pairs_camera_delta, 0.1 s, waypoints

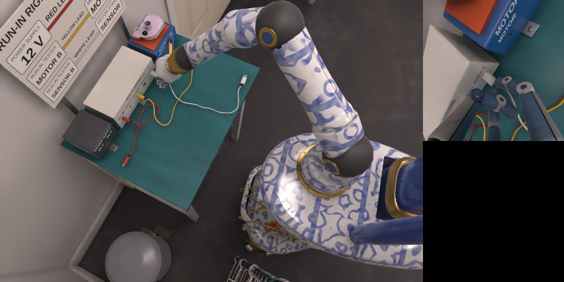R -187 -233 1104, -48 1 88, 76 50 41, 17, tips 0 29 101, 8 6 145, -9 7 145. Base. Camera 1021, -2 -32 -95

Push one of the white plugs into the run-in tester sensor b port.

position x=+2 y=+2 z=+2 rotation rx=+0.3 ry=+0.0 rz=-0.1 grip=-17 thumb thumb_x=+0 thumb_y=+0 thumb_z=+0 index index_x=-11 index_y=-5 index_z=-6 middle middle_x=+11 middle_y=-3 middle_z=-6 | base forward=+0 left=+0 turn_left=+0.0
